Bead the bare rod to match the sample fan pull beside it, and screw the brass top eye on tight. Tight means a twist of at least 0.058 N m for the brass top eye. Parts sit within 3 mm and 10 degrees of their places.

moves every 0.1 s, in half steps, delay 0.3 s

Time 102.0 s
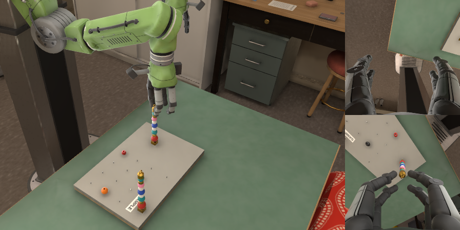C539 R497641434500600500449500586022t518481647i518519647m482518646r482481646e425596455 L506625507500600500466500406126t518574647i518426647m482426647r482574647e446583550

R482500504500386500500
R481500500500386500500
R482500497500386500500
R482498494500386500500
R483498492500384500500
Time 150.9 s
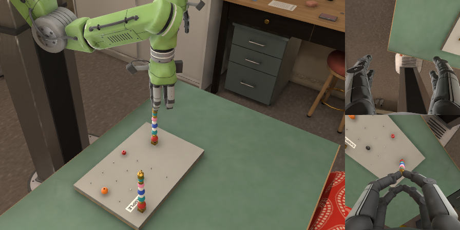C539 R498639432500600501481499598000t517492647i518508647m482505646r482495646e427597454 L506625507500600500466500406126t518574647i518426647m482426647r482574647e447583550

Rt502521488i499468480m500470481r500529481
R499498498498504501500t501522487i499467479m500470480r500530480
R498498497498514501500i499466478m500469479r500531479
R500498496499526498500t502523486i499465476m500468478r500532478
R499498494499532498500t502524485i499464475m500467477r500533477
R499498494499532498500t502525485i499463474m500466476r500534476
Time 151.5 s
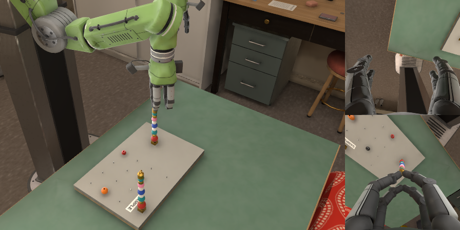C539 R498639432499600500483500598000t517492646i518508647m482505646r482495646e427596454 L506625507500600500467500406126t518574647i518426647m482426647r482574647e447583550

R498498497499520498500i499462473m500465475r500535475
Rt502526484i499461472m500464474r500536474
Ri499461472
Ri498461472
Ri498461472
